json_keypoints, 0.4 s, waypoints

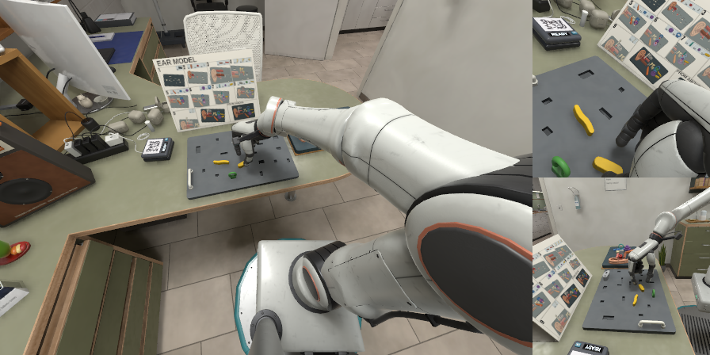R 472 250 68, -7 15 -99, 85 53 2, 23, tips 21 36 177, 22 98 179, 9 62 105, -14 57 94, -31 55 84. Camera 12 157 602, 56 0 -83, 0 -100 0
{"arm": {"points": [481.1, 231.6, 186.2, 454.0, 238.4, 67.5, 490.2, 260.8, 68.2], "thumb": [21.0, 35.9, 176.8], "index": [21.6, 97.7, 178.5], "middle": [8.9, 61.8, 104.9], "ring": [-13.9, 57.2, 94.0], "little": [-30.5, 55.3, 84.5]}}

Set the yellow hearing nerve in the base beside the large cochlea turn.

{"arm": {"points": [482.0, 230.1, 164.1, 458.7, 240.9, 45.8, 485.2, 257.3, 46.2], "thumb": [21.2, 43.3, 176.4], "index": [21.7, 88.3, 178.2], "middle": [8.8, 62.0, 105.3], "ring": [-13.9, 56.6, 93.6], "little": [-30.4, 55.4, 84.0]}}
